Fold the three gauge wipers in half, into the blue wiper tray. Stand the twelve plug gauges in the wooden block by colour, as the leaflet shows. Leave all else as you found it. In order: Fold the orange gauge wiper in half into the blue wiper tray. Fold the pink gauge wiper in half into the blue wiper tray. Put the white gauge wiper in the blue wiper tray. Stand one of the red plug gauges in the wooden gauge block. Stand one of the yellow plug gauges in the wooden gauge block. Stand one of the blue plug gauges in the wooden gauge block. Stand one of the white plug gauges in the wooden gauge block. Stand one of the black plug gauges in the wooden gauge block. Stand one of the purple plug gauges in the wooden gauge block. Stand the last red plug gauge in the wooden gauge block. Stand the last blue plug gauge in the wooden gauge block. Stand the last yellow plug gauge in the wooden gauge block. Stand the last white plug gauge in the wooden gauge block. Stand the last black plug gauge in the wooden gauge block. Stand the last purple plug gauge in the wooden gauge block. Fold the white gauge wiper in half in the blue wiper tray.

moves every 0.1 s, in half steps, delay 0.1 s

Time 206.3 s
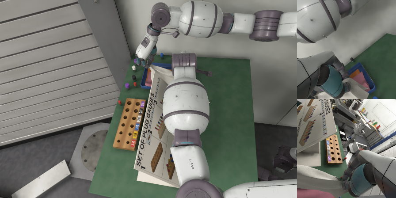C557 R475690426496599516423507437000t522550651i530568654m506566653e604652426 L518689405488599511481508402000t521451651i530432653m505432653e515640261

R496506499500492500500 L500508510500496500500
R494506498500492500500 L500506510500496500500
R494506501500492500500 L500506510502496501500
R494506498500492500500 L500506510500496503500
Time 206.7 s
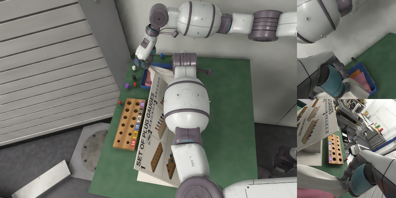C557 R474691425495599516427507433000t522550651i530568654m506566653e602651425 L518691407488599510484508402000t521451651i530432653m505432653e516642263

R496506499500492500500 L500508510499496502500
R497508498501492498500 L500508510500496500500
R496508499501492498500 L498508509
R494508498500492500500 L499508507502496501500
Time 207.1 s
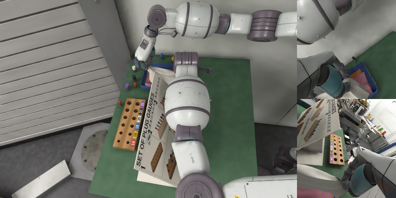C557 R473692425494599516431508428000t522550651i530568654m506566653e600650423 L518692409487599510487508401000t521451651i530432653m505433653e516643265

R494508498500494500500 L499508507
R497508498500494500500 L499510507499496502500
R497508498500492500500 L498508509e500498510
R496508499500492500500 L500508510502496501500e501498508
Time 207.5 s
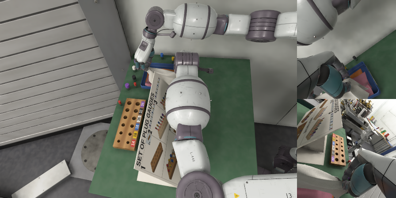C557 R472694425494599516434508425000t522550651i530568654m506566653e598649422 L517694411486598510489508401000t521451651i530432653m505433653e517644266

R494508498500494500500 L500508510e501502506
R495508496502494501500 L499508507502498501500
R497510498500494500500 L499508507500498500500
R496508499500494500500 L498508509500496500500
